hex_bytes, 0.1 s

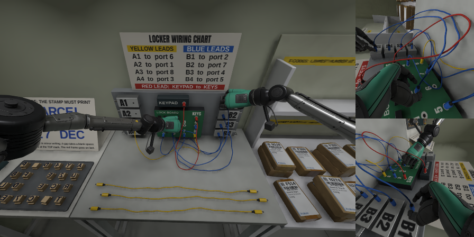R 223 354 525, 3 66 75, -100 0 4, 12, tips 15 28 124, 15 67 125, 6 43 73, -10 40 64, -22 39 59. L -20 491 530, 1 66 75, -100 -1 2, 12, tips 15 -27 125, 16 -66 126, 6 -43 73, -10 -40 64, -21 -39 57. Base. Head 0 36. Camera 609, 0 63 78, 100 0 0

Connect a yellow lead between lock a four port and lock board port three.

83B7FC778800800800E0E80080080080080080080080080080180780C800800800836807780800800800E01800800800800800800800800800800800800800800800800800800800800
